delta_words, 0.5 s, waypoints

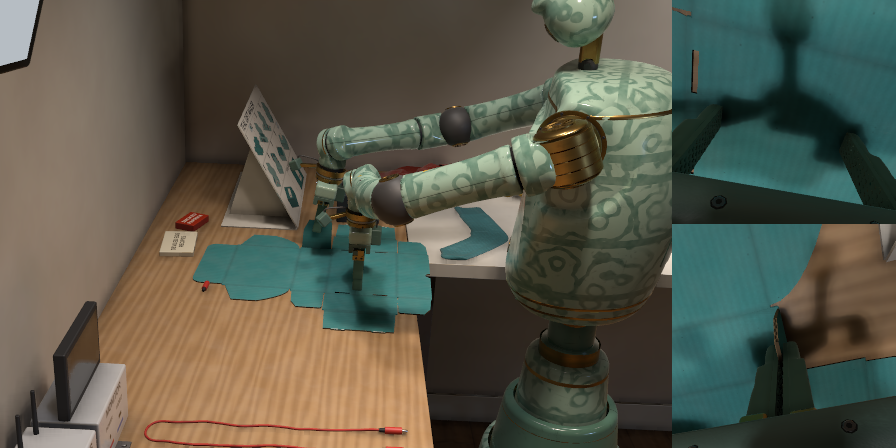R -9 815 2006, -17 98 1, 6 0 100, 2. L 86 858 1842, 0 100 0, 6 0 100, 101. Base. Camera 874, 2 37 93, 100 -4 0

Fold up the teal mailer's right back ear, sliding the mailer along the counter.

R right 22 away 6 tipaway 0 close 2 L right 21 up 8 away 6 tipnear 1 close 1 B500500500
